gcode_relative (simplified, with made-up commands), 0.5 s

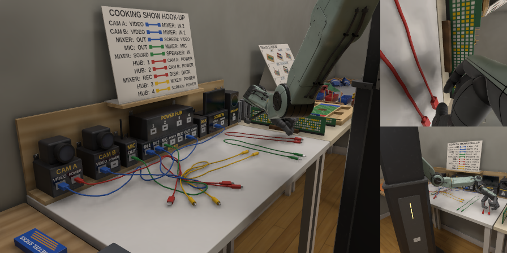R -240 -549 29, -51 52 -68, -69 -72 -3, 12, tips 22 34 128, 23 78 131, 8 53 90, -13 49 80. Base. Camera 624 500 426, -33 -90 -27, -94 35 -1

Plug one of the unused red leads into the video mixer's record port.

G91 G1 X-5.1 Y3.5 Z-4.6 A0.2 B0.2 C-0.8 S12.8
